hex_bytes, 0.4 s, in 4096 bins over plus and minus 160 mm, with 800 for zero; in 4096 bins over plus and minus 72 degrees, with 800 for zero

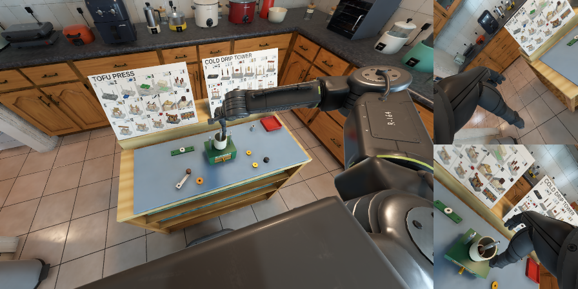R 17 448 417, 1 100 0, -31 0 95, 72, tips 13 -3 104, 19 82 105, 5 82 105, -8 34 56, -18 33 50. L -546 279 45, 0 100 0, 29 0 -96, 81, tips 13 10 103, 18 -89 104, 3 -89 105, -11 -90 102, -24 -88 86. Base. Head -17 54. Camera 1466, 0 81 58, 100 0 0

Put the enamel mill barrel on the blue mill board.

80380BA6E800800800198800800800800800800800800800800800800800800800800800800800800800000800800800800800800800800800800800800800800800800800800800800
